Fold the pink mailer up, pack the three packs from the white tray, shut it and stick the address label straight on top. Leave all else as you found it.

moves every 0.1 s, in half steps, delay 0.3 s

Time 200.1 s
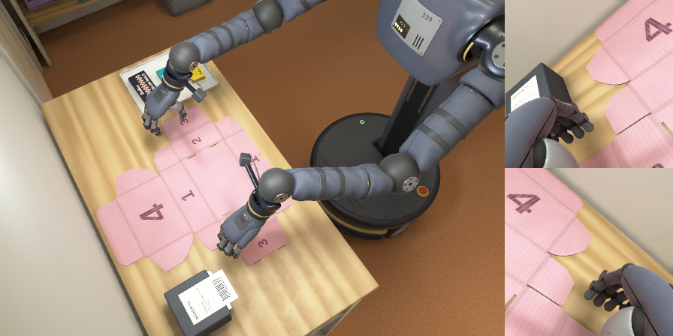C562 R439758429509599505415511448060t515510624i521584625m504584625r488585622l472587609e506726498 L489758350509599506585489552060t515491624i521416626m504415625r488415622l472413609e581729375

hold
R499506502 L500506500
R501522503 L500522500
R501538503 L499538502
R499544502 L497544501
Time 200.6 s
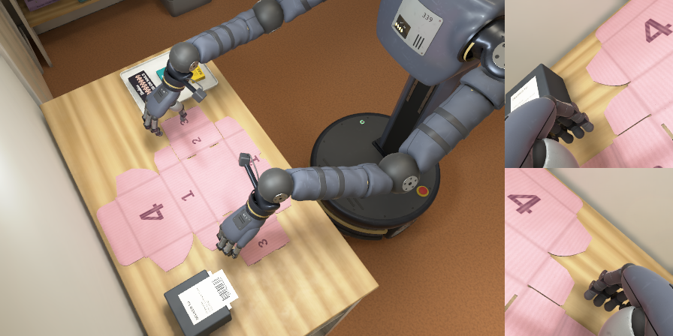C562 R439758429509599505415510448060t515510624i521584625m504584625r488585622l472587609e506726498 L489758349509599505585490552060t515491624i521416626m504415625r488415622l472413609e581729376

R499542502 L499542502
R502532501 L499530502
R503520499 L500520500
R500516500 L500516500
R500514500 L500516500
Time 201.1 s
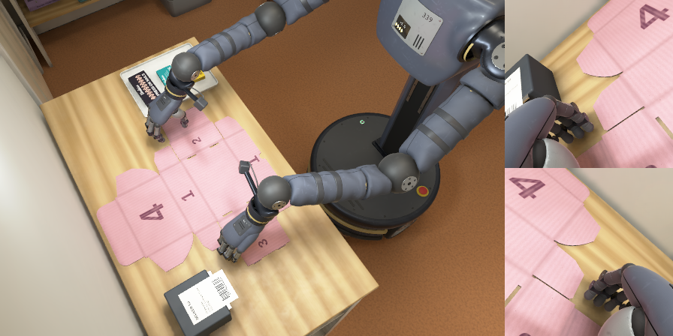C562 R439768430509599505415511448060t515510624i521584625m504584625r488585622l472587609e508729499 L488768350509599506585489552060t515491624i521416626m504415625r488415622l472413609e582732377

R500508500
hold
L502506501
hold
R503504499 L503506503
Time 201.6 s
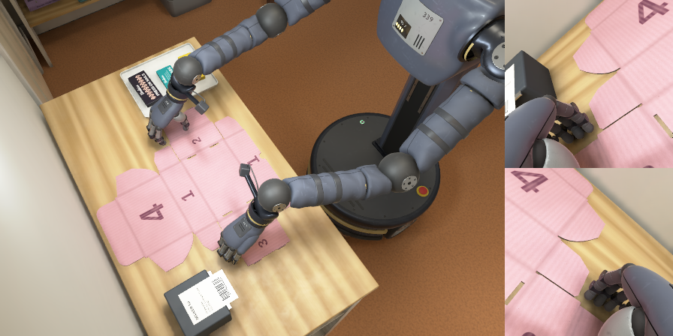C562 R439771430509599505415510448060t515510624i521584625m504585625r488585622l472587609e509730499 L488771350508600505585490552059t515491624i521416626m504416625r488415622l472413609e582733378

R511502498 L505506510
R523502502 L514504520
R540502513 L535504528
R555502525 L554504528i501501500e552536481
R561502531i501498500 L562504527i501502500e561530474
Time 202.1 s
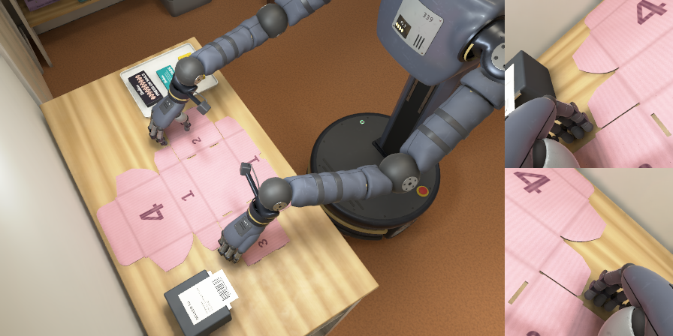C562 R441771429509599505415510448060t515510624i521585625m504585625r488585622l472587609e509731499 L489771351508600505585491552060t515491624i520414626m504416625r488415622l472413609e582734378

R562502529 L564504530e558530483
R560502529 L561504531i500503500
R559502530m500499500 L561504531
R559502530i500499500 L562504529i500503500
R560502529 L562504529
